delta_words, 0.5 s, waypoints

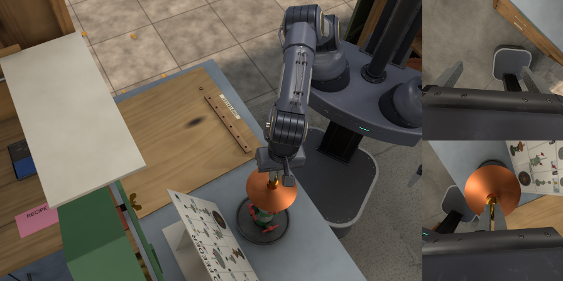R 167 990 502, 0 100 0, -99 0 -14, 5. L 577 1004 456, 0 100 0, -85 0 53, 110. Base. Camera 1306, 0 85 52, 100 0 0

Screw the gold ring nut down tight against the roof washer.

R near 1 cw 1 open 38 L right 0 B500500500
